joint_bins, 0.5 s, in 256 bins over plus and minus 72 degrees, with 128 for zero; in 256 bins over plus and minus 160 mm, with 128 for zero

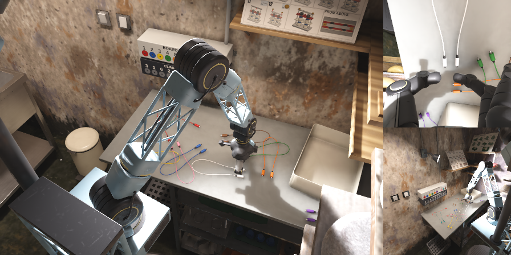R joints 26 36 7 119 -17 23 -17, 606 -210 86, 5 -6 -100, 98 22 3, 25, tips 0 -25 157, 30 125 157, 0 23 160, -30 125 157. Torso joints 595. Base. Camera -249 -486 1239, 59 37 -72, 52 -85 -2

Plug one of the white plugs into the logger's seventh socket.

128 139 131 132 127 117 124 42 128 128 128 128 128 128 128 128 128 128 128 128 128 128 128 128
